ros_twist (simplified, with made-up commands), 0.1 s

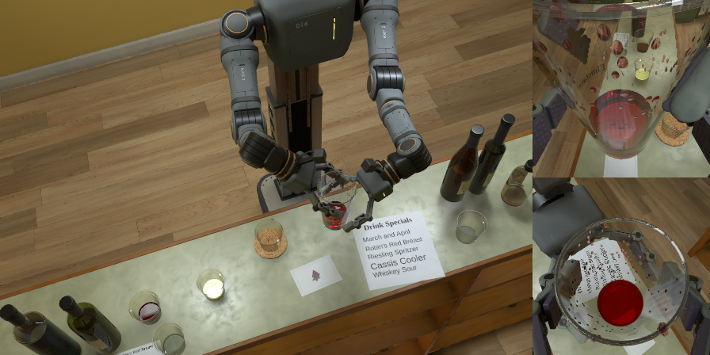R 687 -145 1456, 40 68 -61, 86 -51 0, 81. L 683 -161 1394, 14 -93 -35, -99 -15 0, 102. Camera 1261 -418 2504, -54 10 -83, 30 95 -8

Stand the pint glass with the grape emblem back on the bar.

right_twist: {linear: {x: 0.000, y: 0.000, z: 0.000}, angular: {x: 0.00, y: 0.00, z: 0.00}}
right_gripper: {position: 0.070}
left_twist: {linear: {x: 0.000, y: 0.000, z: 0.000}, angular: {x: 0.00, y: 0.00, z: 0.00}}
left_gripper: {position: 0.106}
